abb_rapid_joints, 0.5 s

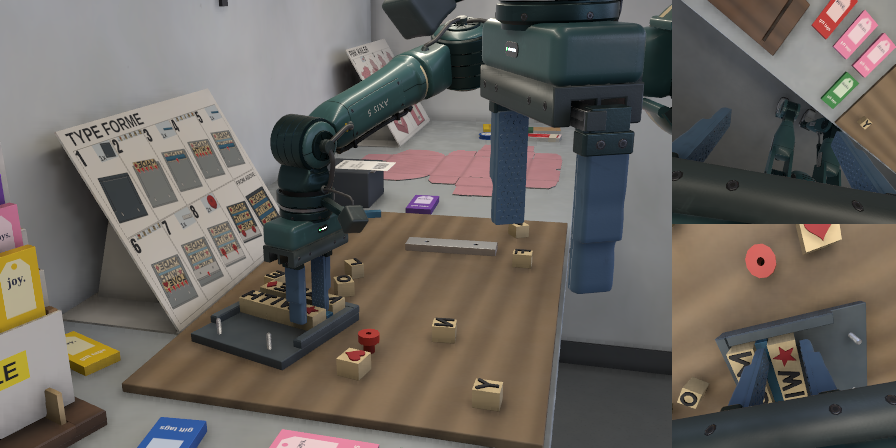R joints 93 32 -107 81 -85 74 -99, 534 -173 50, 1 0 -100, 54 84 1, 35. L joints -21 125 41 118 126 -87 56, 353 270 288, 0 0 -100, 18 -98 0, 110. Torso joints 372. Base. Camera 454 699 430, 5 -95 -30, -100 -4 -3
T_ROB_R: MoveAbsJ [92.9,31.9,-107.5,81.0,-85.2,74.2,-99.1], vmax, fine, tool0;
T_ROB_R: g_MoveTo 35.5;
T_ROB_L: MoveAbsJ [-21.1,125.2,41.3,117.9,125.9,-87.2,56.3], vmax, fine, tool0;
T_ROB_L: g_MoveTo 110.0;
Set_torso [372.1];
Set_base [0.0,0.0,0.0];

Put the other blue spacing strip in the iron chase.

T_ROB_R: MoveAbsJ [94.6,32.3,-106.7,81.6,-84.2,76.2,-98.9], vmax, fine, tool0;
T_ROB_R: g_MoveTo 31.8;
T_ROB_L: MoveAbsJ [-21.1,125.1,41.3,117.9,125.9,-87.3,56.3], vmax, fine, tool0;
Set_base [-0.1,0.0,0.0];
